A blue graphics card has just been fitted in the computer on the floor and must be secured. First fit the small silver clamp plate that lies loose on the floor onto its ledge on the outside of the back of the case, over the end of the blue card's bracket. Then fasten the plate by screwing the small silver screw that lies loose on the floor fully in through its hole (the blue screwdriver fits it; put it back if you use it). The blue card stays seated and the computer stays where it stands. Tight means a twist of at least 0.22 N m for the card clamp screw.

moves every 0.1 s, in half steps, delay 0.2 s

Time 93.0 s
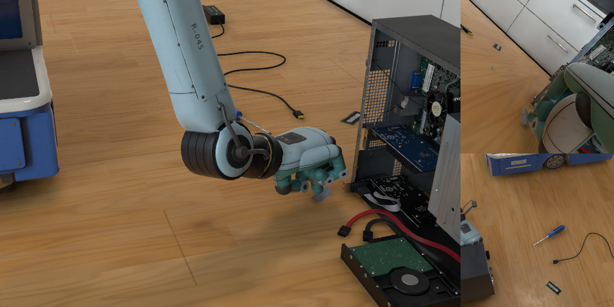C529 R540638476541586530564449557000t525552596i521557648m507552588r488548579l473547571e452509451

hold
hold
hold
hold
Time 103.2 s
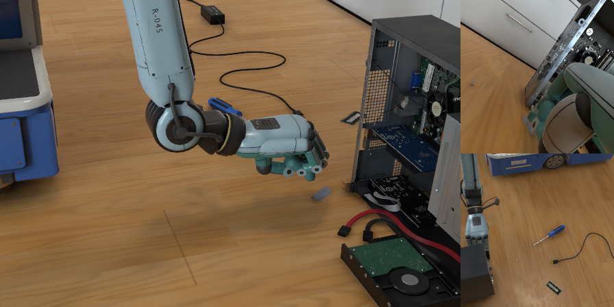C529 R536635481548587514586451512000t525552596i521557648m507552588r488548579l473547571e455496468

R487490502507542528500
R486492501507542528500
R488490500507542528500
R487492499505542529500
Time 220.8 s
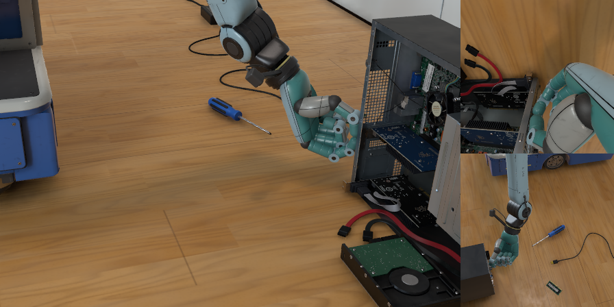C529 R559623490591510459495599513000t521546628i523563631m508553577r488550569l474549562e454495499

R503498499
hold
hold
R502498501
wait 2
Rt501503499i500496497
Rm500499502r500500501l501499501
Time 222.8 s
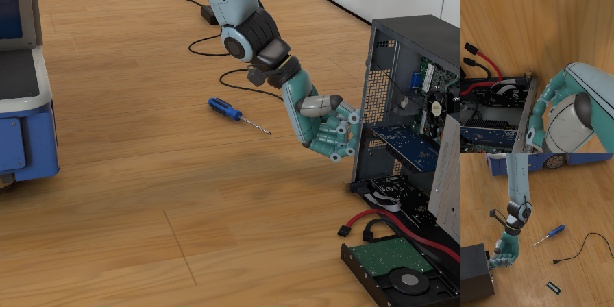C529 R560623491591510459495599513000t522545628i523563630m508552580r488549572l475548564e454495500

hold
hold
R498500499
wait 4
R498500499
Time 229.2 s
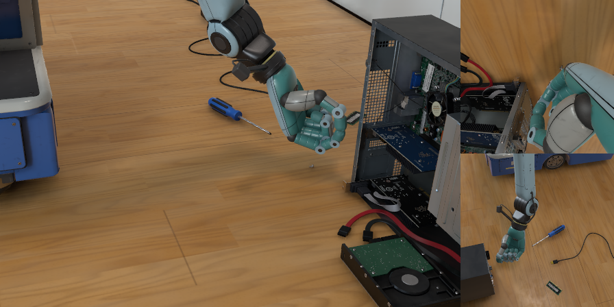C529 R554623497591510459495599513000t521547628i523561629m508552579r488549570l474548564e452493504

R500498500501502498500t500501499l500500501
R493496500509512496500t500498499i500502499m499500503r500500502l501500502
R486490501520524494500t500493501i499509500m499498504r500498504l501498503
R481486500528532489500t500489502i498513500m500498505r500497505l501498504
R478486501533536488500t500491501i498512501m500499505r500498504l501498504e504472512
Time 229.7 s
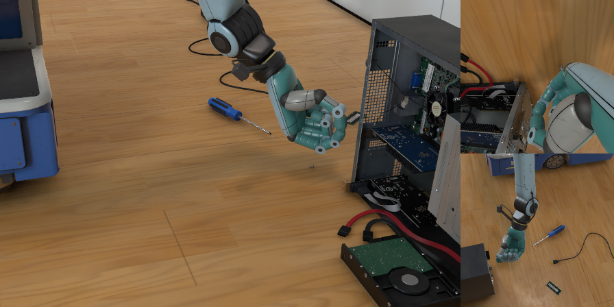C529 R553623497590510457497599516000t521546627i523563629m508552581r488549572l475548565e451493504

R476488501533538488500i499506500m500500503l500500502
R476488504533538488500t500499499m500501502r500501502l500500502
R474490505533540488500m500501502
R475488506532540487500r500501502
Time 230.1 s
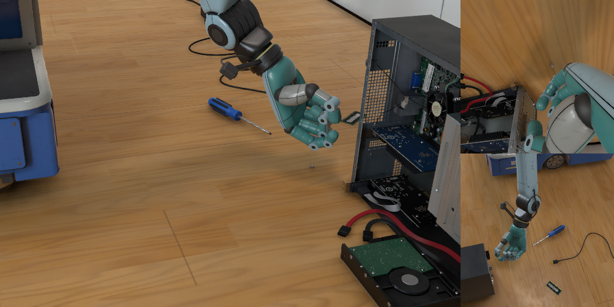C529 R550621496581513443507595532009t521536628i521576630m508550586r488547577l475546569e452489506

R474490505532540487500l500501501
R475490506532540487500
R474494508532540487500e500480512
R476492509533540485500e503476514
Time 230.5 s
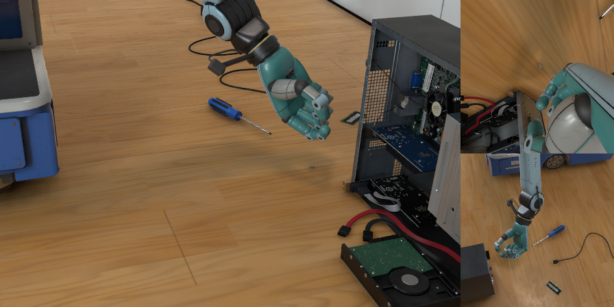C529 R545620496569519430521587545009t520536628i521576630m508551588r488548579l474546571e450486507

R477492511533538485500
R475494510531538484500
R477494511531540484500
R478498510530540486500
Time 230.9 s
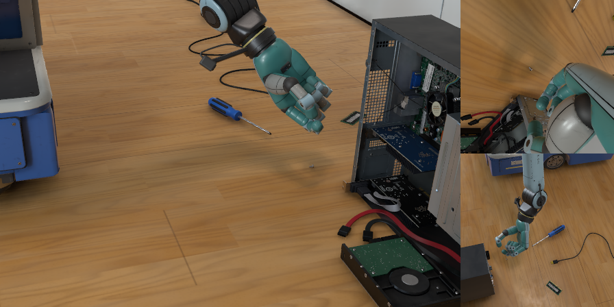C529 R541619497555528421538576553009t520536628i521576630m508551588r488548579l474547571e450483509

R480496509531540484500e502484508
R483498508531540484500e506482509
R486498508531540484500
R487500506531540484500
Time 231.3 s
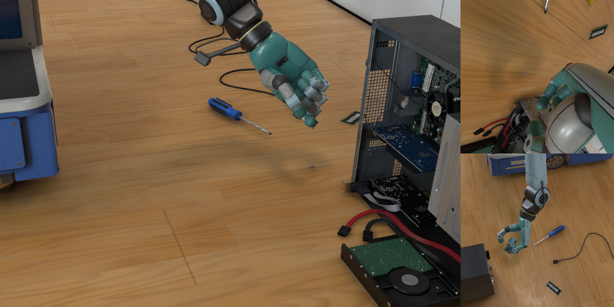C529 R537619498540538416555563555009t520536628i521576630m508551588r488548579l474547571e449481510

R489500507531538484500
R490500505531540484500
R490502505529540483500e502492504
R490502505529540483500e507490504
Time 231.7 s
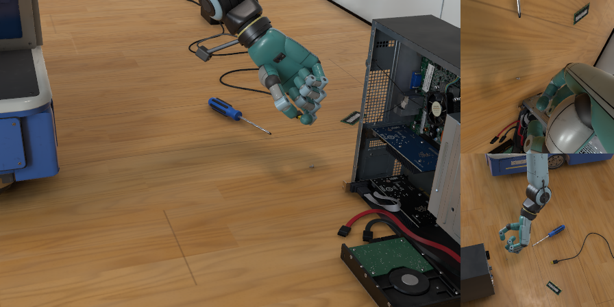C529 R534619499526549417571549551009t520536628i521576630m508551588r488548579l474547571e448480510

R492502509529540483500
R492504509529540483500
R492506509529540483500
R495506509529538483500e505496503
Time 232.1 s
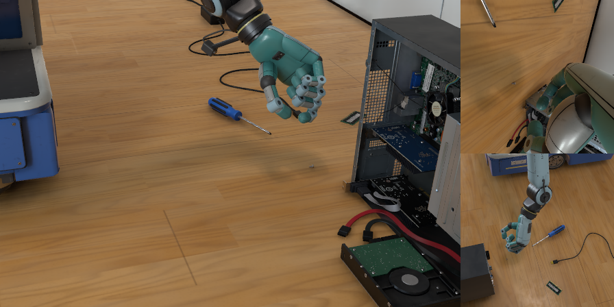C529 R532620501513560421585534541009t520536628i521576630m508551588r488548579l474547571e449479511

R495506509529538483500
R496506510528540482500
R496506510528540482500
R495508511528540482500e501504503
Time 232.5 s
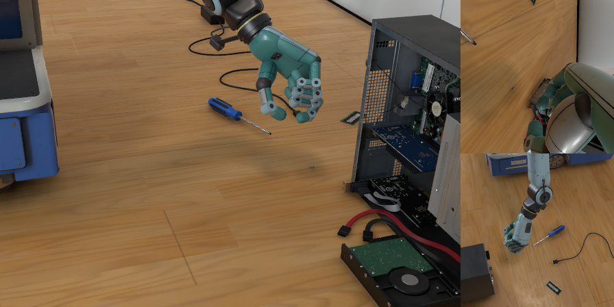C529 R531622502504571430594521526009t520536628i521576630m508551588r488548579l474547571e449478511

R496508510528540482500e507500504
R498510511528540482500e505502503
R499510509528540482500e499508502
R499512509528540482500e502508501
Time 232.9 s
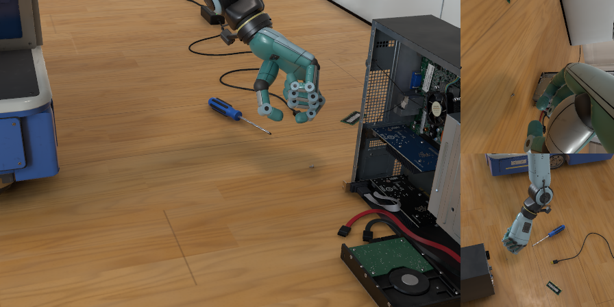C529 R530623505497581442599509507009t520536628i521576630m508551588r488548579l474547571e449479511

R501510510527540479500e505506503
R502510508527542479500
R503510507527542479500
R506512506526540481500e503512499
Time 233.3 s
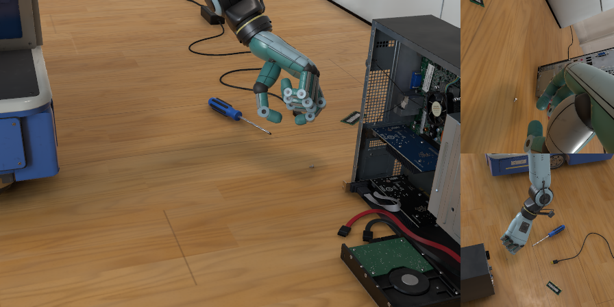C529 R529626507495589455599499486009t520536628i521576630m508551588r488548579l474547571e450480512

R508514502526540481500e507510500
R509514501526540481500e507514500
R511512497524542480500e501518494
R512512496525542478500e503518495
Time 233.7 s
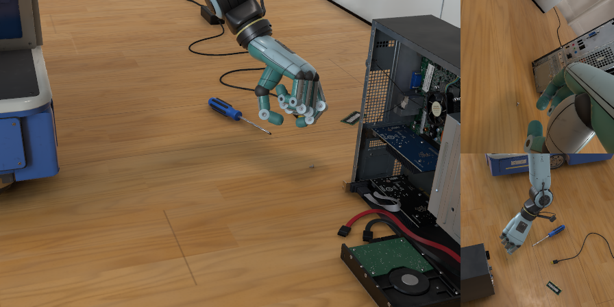C529 R530628508496595469593492464009t520536628i521576630m508551588r488548579l474547571e450482511

R515514495525542478500e508516495
R514514492525540478500
R515514491524540480500
R516514489524542480500
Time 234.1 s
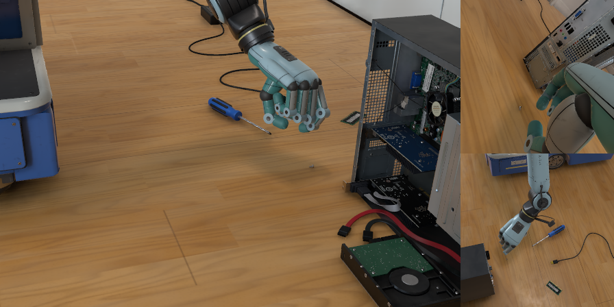C529 R533630508502599483581489443009t520536628i521576630m508551588r488548579l474547571e451484511

R516514489524542480500e507522493
R517514487523542479500e509520494
R516514486523542479500e506522494
R516514486523542479500e499528490
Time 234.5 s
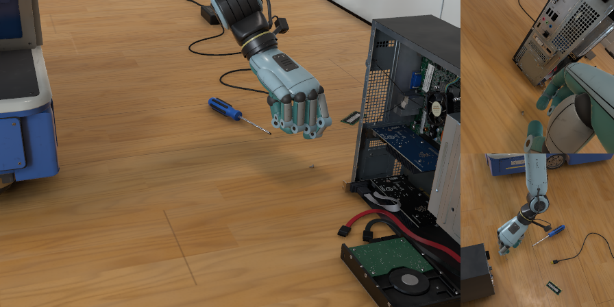C529 R535632507510599495566490425009t520536628i521576630m508551588r488548579l474547571e451488509

R516516486523542479500e496528491
R516516486523542479500e504524493
R514518485521540478500e504528493
R514522485520538479500
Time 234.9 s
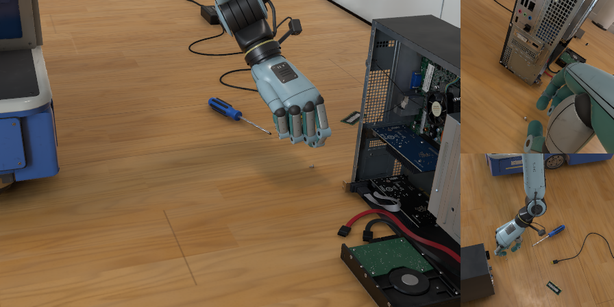C529 R538635505521598504546494412009t520536628i521576630m508551588r488548579l474547571e451492508

R510540487514528485500
R505552491508518491500e490566494
R502546497e493556496
R498530499
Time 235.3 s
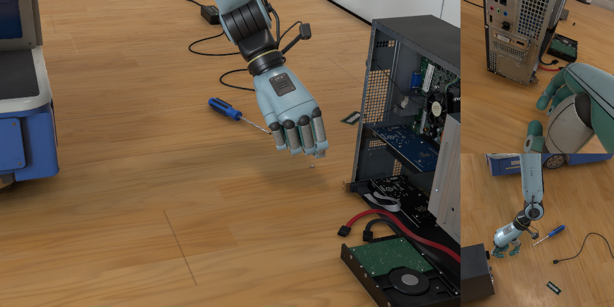C529 R541639504532595508528499404009t520536628i521576630m508551588r488548579l474547571e451499507

R500512500
hold
hold
hold
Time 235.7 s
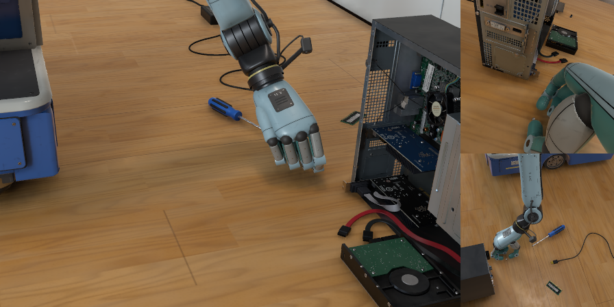C529 R541644503533594508526500403009t520536628i521576630m508551588r488548579l474547571e450503507

R500504500
R500506500
R502510501
R502510501
hold
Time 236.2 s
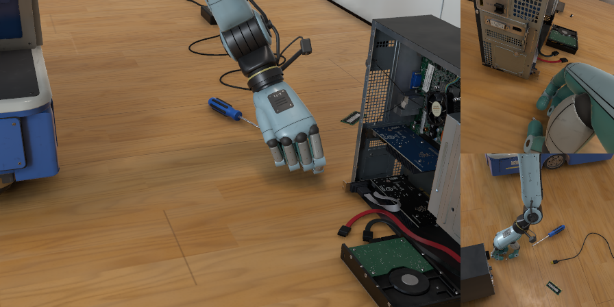C529 R541645503533594508526499403009t520536628i521576630m508551588r488548579l474547571e450504506

hold
hold
hold
hold
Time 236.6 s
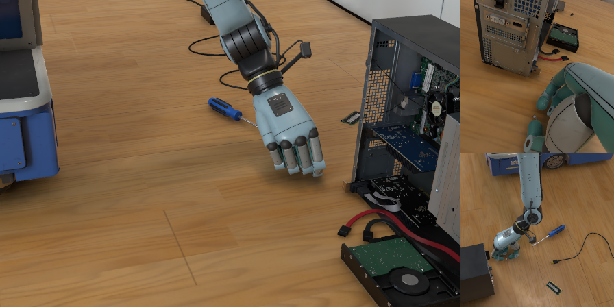C529 R541646503533594508526499403009t520536628i521576630m508551588r488548579l474547571e450506506

Rt500503500i500497500
Rt500504500i500496500
Rt500504500i500496500
Ri500496500
Ri500496500
Rt500502500i501496500
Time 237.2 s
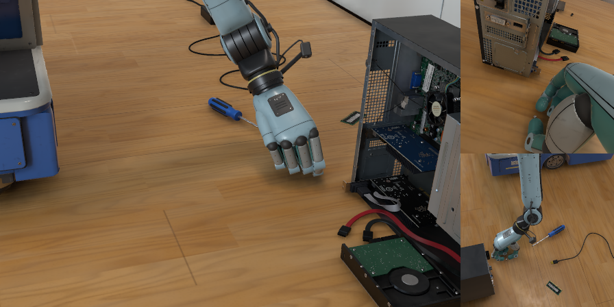C529 R541646503533594508526499403004t521540628i521572630m508551588r488548579l474547571e450506506

Rt500503500i501495500
Rt500504500i501495500
Rt500504500i500495500
Rt500504500i500496500
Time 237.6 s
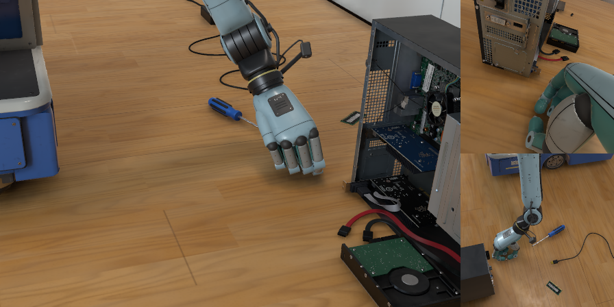C529 R541646503533594508526499403000t521543628i522567630m508551588r488548579l474547571e450506506

Rt500504500
Rt500504500
Rt500501499i500497498r500500499
Rt501502498i501495497m500500497r500500497l501500497
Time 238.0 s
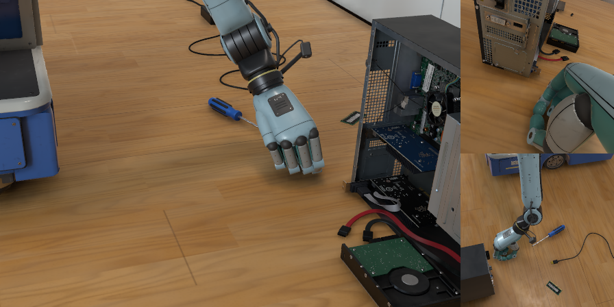C529 R541646503533594508526499403000t521547628i522564631m508551588r488548579l474547571e450506506

Rm500500496r500500496
Rt501504498m500500496l501501497
Rm500500496r500500497l501501497
Rm500500496r500500497
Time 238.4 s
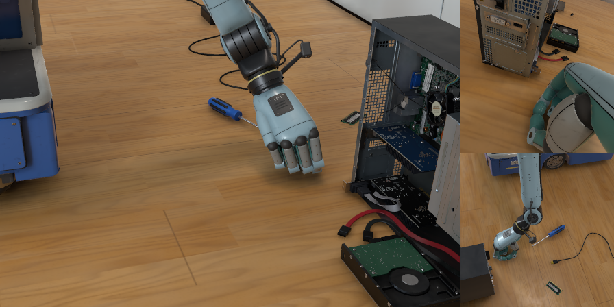C529 R541646503533594508526499403000t521546628i522563630m508551585r488548576l475547568e450506506

Rm500500496r500500497l500500497
Rm500500496r500501497l500500497
hold
R500498500m500501498r500501497l500501498
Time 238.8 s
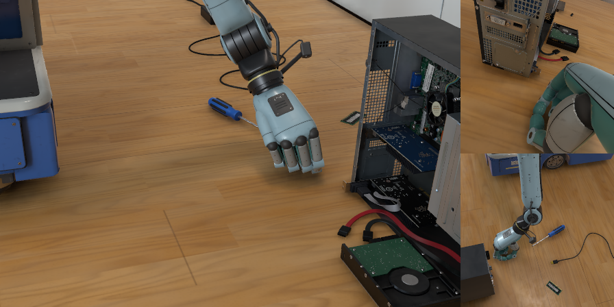C529 R541646503533594508526499403000t521546628i522563630m508552580r488548572l475548565e450506506

R500494500
R500488500
R500486500i501496498m500501499r499502499
R500486500
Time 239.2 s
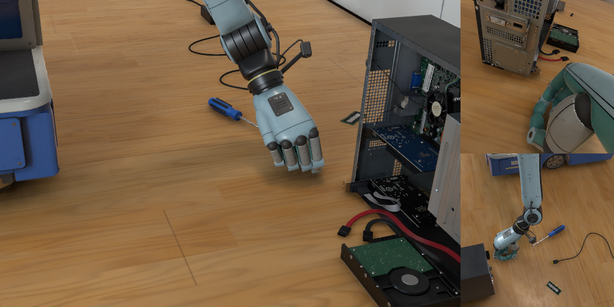C529 R541645503533594508526499403000t521547628i522562630m508552577r489549569l474549563e450505506

hold
hold
hold
hold
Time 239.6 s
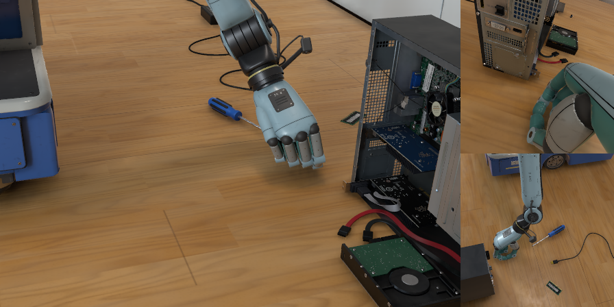C529 R541643503533594508526499403000t521547628i523562630m508553576r488551568l474549562e451503507

hold
R487496494499492502500
R473494490495484504500
R468494487491474506500
R474496489488466509500
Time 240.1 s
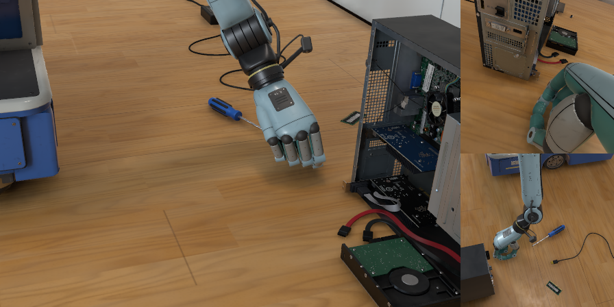C529 R540643503532594509528499404000t521547628i523562630m508553576r488551568l474549562e450501506

R480498490486462510500
R484500492486460510500
R484500492486460510500
R484500492486460510500
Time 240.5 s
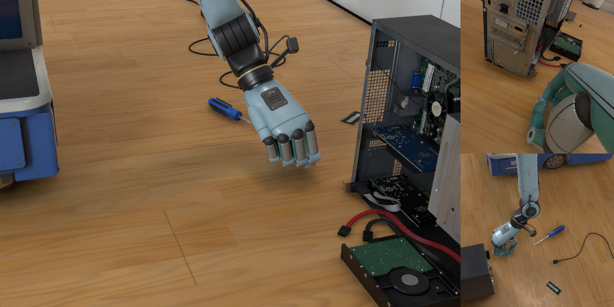C529 R536643501527596508544495410000t521547628i523562630m508553576r488551568l474549562e449497504

R484500492486460510500
R484498492486462510500
R484500492486462510500
R485498493486460510500
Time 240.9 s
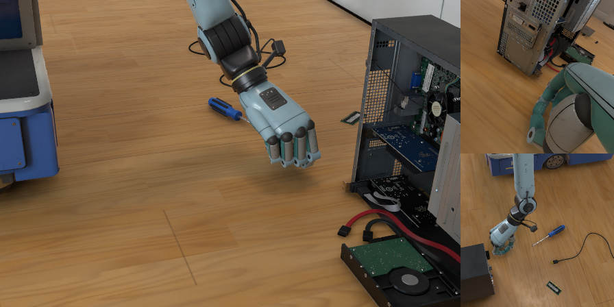C529 R533643500520598506562492422000t521547628i523562630m508553576r488551568l474549562e448495502

R484500492486460510500e499484483
R485500493486460510500
R484502492486460510500
R484502492488460512500
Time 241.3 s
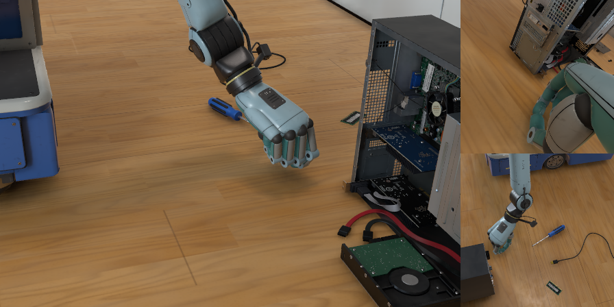C529 R531642499513599502578490438000t521547628i523562630m508553576r488551568l474549562e448493500

R484500492488460512500
R483500494486460510500
R483500494486460510500
R485500493486460510500
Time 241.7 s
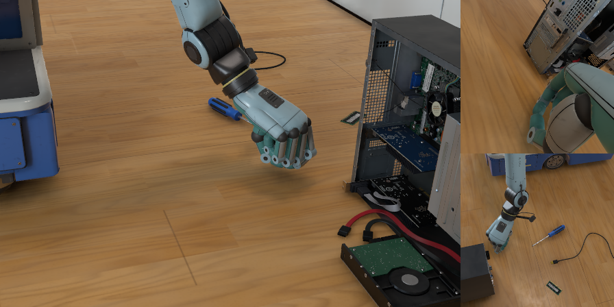C529 R528643497507600497590492456000t521547628i523562630m508553576r488551568l474549562e447491497

R483502494486460510500
R485500493486460510500
R483500494486462510500
R484502492489464510500
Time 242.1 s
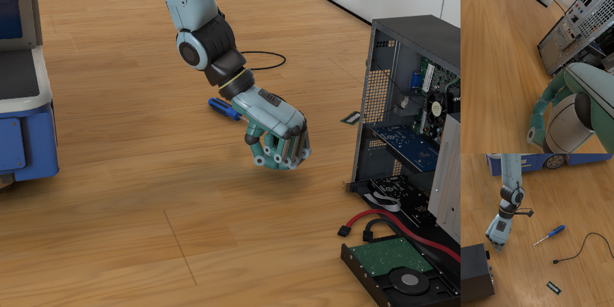C529 R525643496503599490597494477000t521547628i523562630m508553576r488551568l474549562e446489494

R484510495490470508500
R490516496494478506500
R496514500495486504500
hold
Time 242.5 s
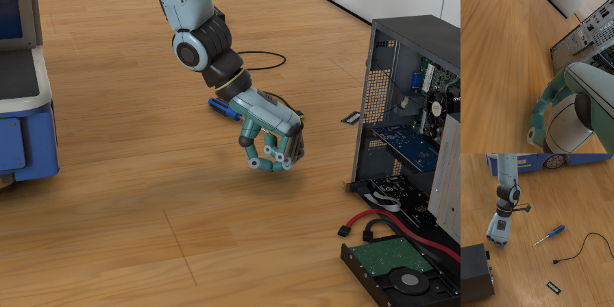C529 R523644495501599484600498496000t521547628i523562630m508553576r488551568l474549562e445489492

hold
hold
hold
hold
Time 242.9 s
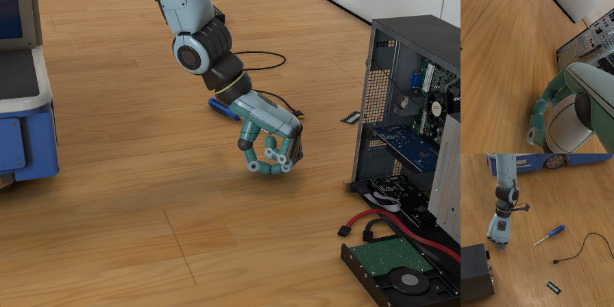C529 R522645495500598482600500500000t521547628i523562630m508553576r488551568l474549562e445490492

R498502499
hold
hold
hold
Rt500502499i500498499
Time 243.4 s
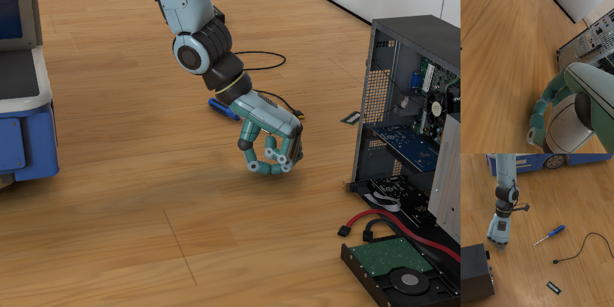C529 R522644495500598483600500500000t521547628i523562630m508553576r488551568l474549562e445490492

Rt500500499i500499500
Rt500499500i500501500
Rt500499500
Rt500499500i500502500
Rt500498500i500502500
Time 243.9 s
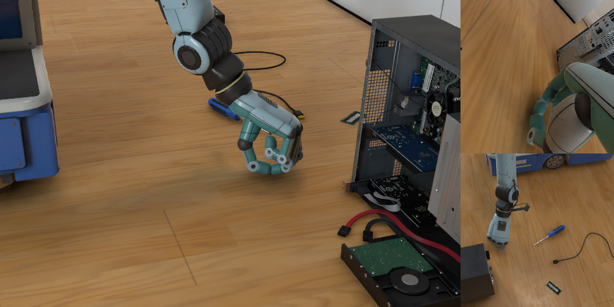C529 R522645495500598483600500500000t521546628i523562629m508553576r488551568l474549562e445490492

Rt500495500i499506500m500500501r500500501l500500501
Rt500492500i499510500m500499506r500497504l501498503
Rt500489501i498512500m500498508r500499504l501497504
Rt500493501m499499508l500499503
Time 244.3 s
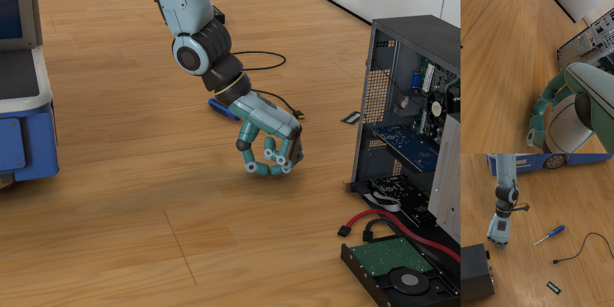C529 R522645495500598483600500500000t521543628i522567629m508553577r488550569l474549563e445490492

Rt500497500m499500506r500500502l500500502
Rr500500502l501500502
Rm500500502r500500502l501499503
Rr500500502l501500502
